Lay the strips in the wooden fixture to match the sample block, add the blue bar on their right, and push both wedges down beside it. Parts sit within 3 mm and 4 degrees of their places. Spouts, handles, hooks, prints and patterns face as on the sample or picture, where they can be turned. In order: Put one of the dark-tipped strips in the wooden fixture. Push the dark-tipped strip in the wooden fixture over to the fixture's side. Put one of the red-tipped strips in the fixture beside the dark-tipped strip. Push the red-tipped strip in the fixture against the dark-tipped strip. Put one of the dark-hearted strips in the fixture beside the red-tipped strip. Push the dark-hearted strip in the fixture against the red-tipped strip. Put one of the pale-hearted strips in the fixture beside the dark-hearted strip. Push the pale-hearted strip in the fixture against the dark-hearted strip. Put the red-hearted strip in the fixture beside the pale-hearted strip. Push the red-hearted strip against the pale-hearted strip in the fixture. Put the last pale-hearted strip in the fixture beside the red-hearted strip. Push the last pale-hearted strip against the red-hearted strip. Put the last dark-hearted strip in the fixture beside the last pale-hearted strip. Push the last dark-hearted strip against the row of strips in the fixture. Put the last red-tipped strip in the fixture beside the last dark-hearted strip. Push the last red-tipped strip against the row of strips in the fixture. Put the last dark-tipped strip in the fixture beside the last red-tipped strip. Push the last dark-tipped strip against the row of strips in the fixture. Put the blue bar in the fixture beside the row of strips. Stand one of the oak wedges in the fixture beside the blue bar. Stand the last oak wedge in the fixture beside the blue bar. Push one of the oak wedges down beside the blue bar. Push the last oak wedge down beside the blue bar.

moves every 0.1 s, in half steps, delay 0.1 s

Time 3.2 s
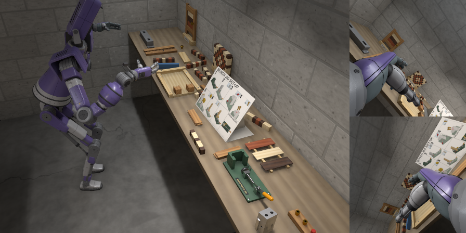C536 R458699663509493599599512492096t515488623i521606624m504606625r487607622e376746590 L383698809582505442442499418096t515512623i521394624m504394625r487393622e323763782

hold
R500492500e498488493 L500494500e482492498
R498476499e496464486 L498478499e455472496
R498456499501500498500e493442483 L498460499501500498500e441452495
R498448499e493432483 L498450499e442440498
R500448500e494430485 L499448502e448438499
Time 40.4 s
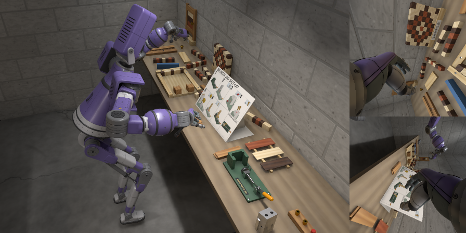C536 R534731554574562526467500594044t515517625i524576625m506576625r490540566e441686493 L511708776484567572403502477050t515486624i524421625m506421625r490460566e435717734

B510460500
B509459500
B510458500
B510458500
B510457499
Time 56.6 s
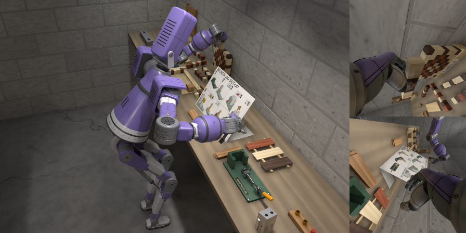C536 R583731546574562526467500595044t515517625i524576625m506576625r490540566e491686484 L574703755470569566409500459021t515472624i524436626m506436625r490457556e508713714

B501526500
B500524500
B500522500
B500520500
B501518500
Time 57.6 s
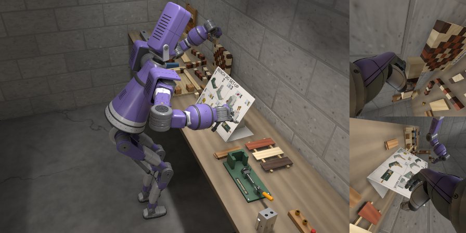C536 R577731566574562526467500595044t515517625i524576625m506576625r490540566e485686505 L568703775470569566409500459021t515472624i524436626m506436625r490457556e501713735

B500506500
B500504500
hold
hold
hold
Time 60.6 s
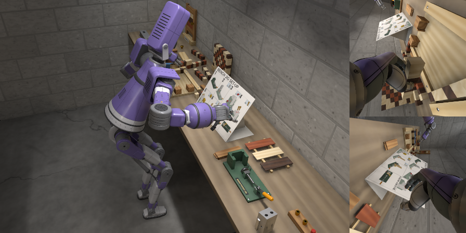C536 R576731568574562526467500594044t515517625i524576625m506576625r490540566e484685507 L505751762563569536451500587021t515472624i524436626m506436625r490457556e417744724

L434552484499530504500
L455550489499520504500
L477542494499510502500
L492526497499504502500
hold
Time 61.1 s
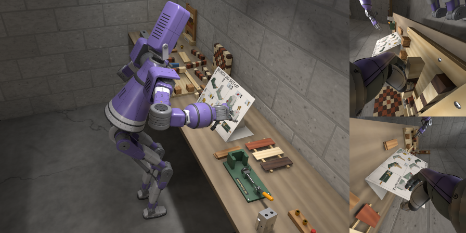C536 R576731568574562526467500595044t515517625i524576625m506576625r490540566e484685507 L493762758568569523468500595021t515472624i524436626m506436625r490457556e413746717

hold
L501500498
L501502498
L503512497497502501500
L505520497
L507522498497502501500
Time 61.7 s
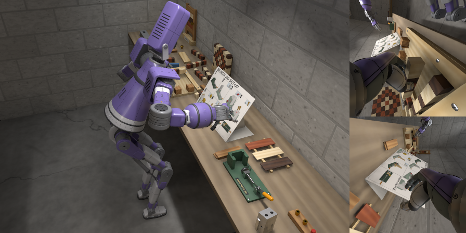C536 R576731568574562526467500595044t515517625i524576625m506576625r490540566e484685507 L493764758568570522469500595021t515472624i524436626m506436625r490457556e413747717

L504520499
L502518501501500498500
L502516501501500496500
L500514500501500496500
L498512499502500494500
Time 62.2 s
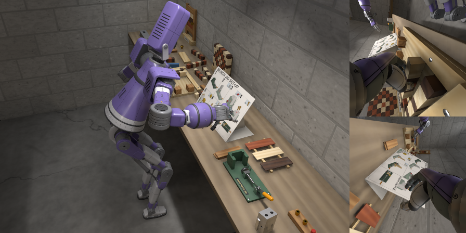C536 R576731568574562526467500595044t515517625i524576625m506576625r490540566e484685507 L495769758568570521470501595021t516472624i524436626m506436625r490457556e414748716

L498512499502500494500
L498510499502500494500
hold
hold
hold
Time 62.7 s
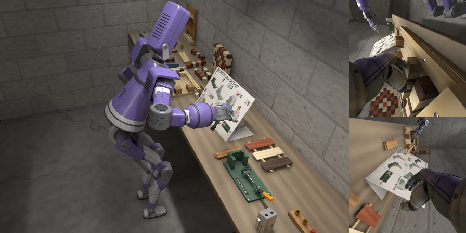C536 R576731568574562526467500595044t515517625i524576625m506576625r490540566e484685507 L494771758571567522470501595021t515472624i524436626m506436625r490457556e414750714

L500502500t500492498i499505498m500505498
L500504500t501500500i500501500m500501500
L499504502t500501500i500499500m500499500
L499504502502500501500t500501500i500498500m500498500
L505500504508500503500t500501500i500498500m500498500
L509494503517500506500t500502500i500497500m500497500
L516486503527498509500t500508500i500491500m500492500r500501504
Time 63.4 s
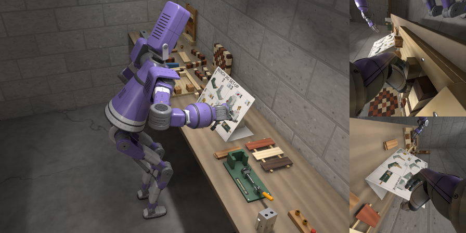C536 R576731568574562526467500595044t515517625i524576625m506576625r490540566e484685507 L494772758571567523470498595026t515474624i524434626m506434625r490457556e414750714

L520484504532498513500t500508500i500490500m500491500r500502506
L520484504534498513500i500493500r500502508
L517486506530498512500
L506490519521498507500r500500504
L495496534509500503500r500500502
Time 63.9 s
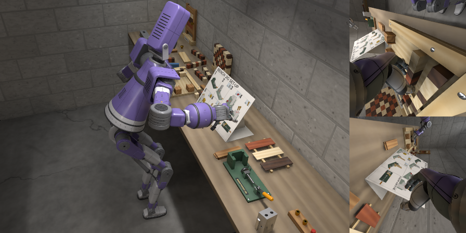C536 R576731568574562526467500595044t515517625i524576625m506576625r490540566e484685507 L499768760563565542470470591043t515482624i524424626m506424626r490460564e413748716

L489500540504500501500
L487500538
L489500532i499501499
L492500523
L496500511
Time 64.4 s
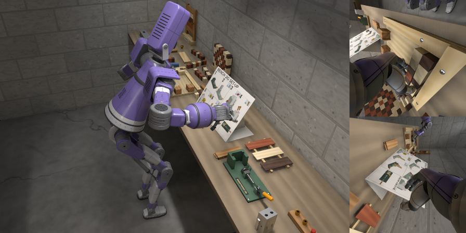C536 R576731568574562526467500595044t515517625i524576625m506576625r490540566e484685507 L496768769562564545470466589044t515483624i524423626m506424626r490460566e414745720

hold
Li500502500
hold
L500498500t500503500i500499500m500496500
L501480498
L506462496500498500500i500498500
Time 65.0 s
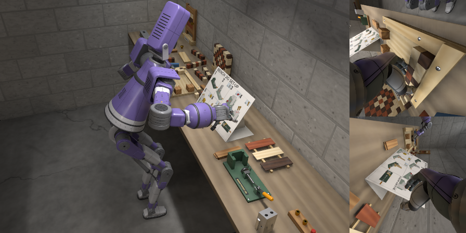C536 R576731568574562526467500595044t515517625i524576625m506576625r490540566e484685507 L496767770562564545470466589047t515484624i524422625m506422626r490460566e414745720

L523454495499488497500
L546460496497476495500
L561476499496470492500
L568490504497466491500
L570498504497462491500
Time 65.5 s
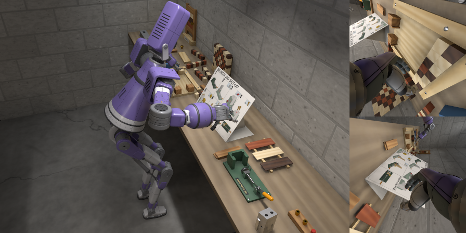C536 R576731568574562526467500595044t515517625i524576625m506576625r490540566e484685507 L506758770556563554454469583050t515485624i524421625m506420626r490460566e416744723

L570500504497460491500e539520509
L570500504496462492500e545520511
L570502504496462492500e549520510
L564500504497462491500e551520506
L561500501497462491500e554524501
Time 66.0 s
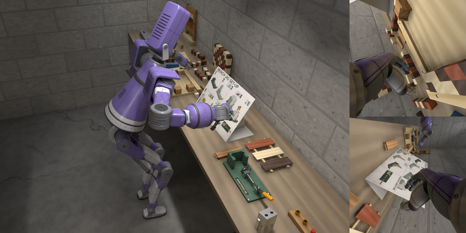C536 R576731568574562526467500595044t515517625i524576625m506576625r490540566e484685507 L523758772538561569426476563050t515485624i524421625m506420626r490460566e427748727

L555500499497462491500e560526497
L552500501497462491500e564528492
L547500499496464492500e566530486
L543500497496464492500
L538500494497462491500
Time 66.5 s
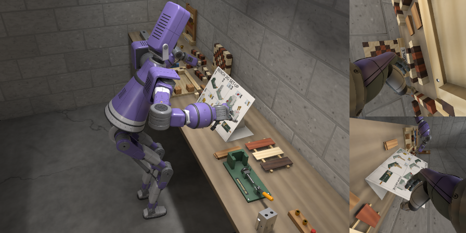C536 R576731568574562526467500595044t515517625i524576625m506576625r490540566e484686507 L536758773518562577408484534050t515485624i524421625m506420626r490460566e443755726

L534500492497462491500
L530498493497462491500
L526498492496462492500
L522500490496462492500
L520500492498462493500
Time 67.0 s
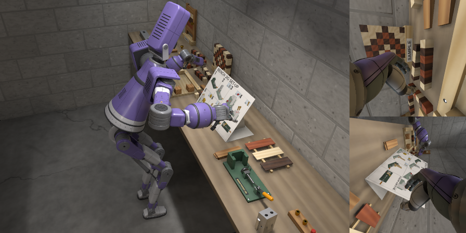C536 R576731568574562526467500595044t515517625i524576625m506576625r490540566e484686507 L544758771495564577400492501050t515485624i524421625m506420626r490460566e460761719

L520498492498462493500
L518500491496464492500
L518504491496464492500
L515512492498468493500
L499502502500500500500
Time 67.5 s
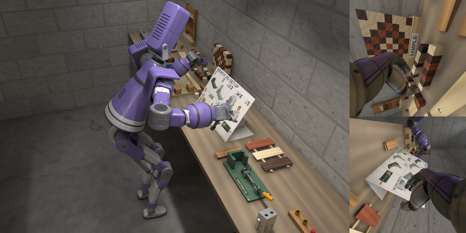C536 R576731568574562526467500595044t515517625i524576625m506576625r490540566e484686507 L546758769480566572403497476050t515485624i524421625m506420626r490460566e473763713

hold
hold
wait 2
Le494494513
Le480482540
L499500502e470468559
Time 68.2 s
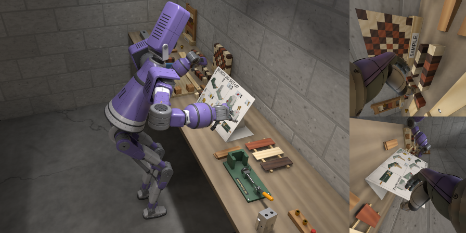C536 R576731568574562526467500595044t515517625i524576625m506576625r490540566e484686507 L546758769480566572403497476050t515485624i524421625m506420626r490460566e472762714

Le468460565
L500500500500500500500e471454562
Le474452559
Le479448558
Le484458543
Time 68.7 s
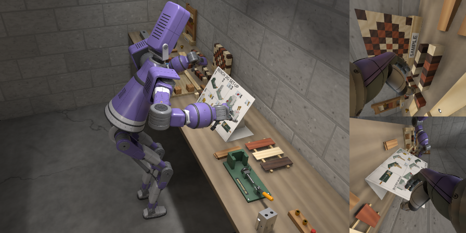C536 R576731568574562526467500595044t515517625i524576625m506576625r490540566e484685507 L546758769480566573403497476050t515485624i524421625m506420626r490460566e464752729

hold
L500500500
hold
hold
L500500500500498500500
L503500499498494499500
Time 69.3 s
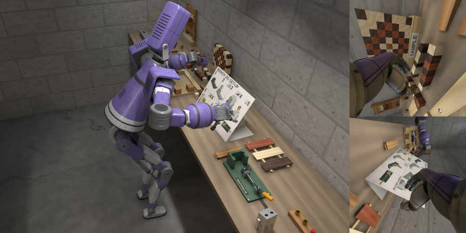C536 R576731568574562526467500595044t515517625i524576625m506576625r490540566e484686507 L546758770480566572403497476050t515485624i524421625m506420626r490460566e462747735

L505500497499488497500
L510504495499482496500
L513512494497478495500
L509520497499482497500
L505528497499490497500
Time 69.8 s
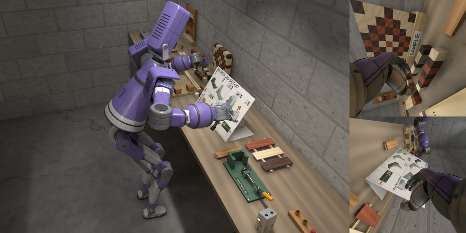C536 R576731568574562526467500595044t515517625i524576625m506576625r490540566e484685507 L548760769472568568407499463050t515485624i524421625m506420626r490460566e468749732

L501522498501496498500
L500510500500498500500
L500500500
hold
L500502500501500498500t500496500i500502500m500503500
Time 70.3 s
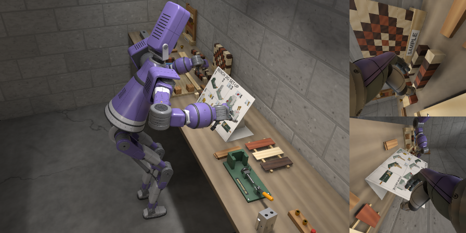C536 R576731568574562526467500595044t515517625i524576625m506576625r490540566e484685507 L548763768470568567409499460050t515485624i524421625m506420626r490460566e470751730

L498516499503500492500t500494500i500505500m500506500
L498530499504500489500
L498538499506500489500t500496500i500505500m500506500
L500540500505500491500t500496500i500504500m500506500
L500538500i500504500m500506500
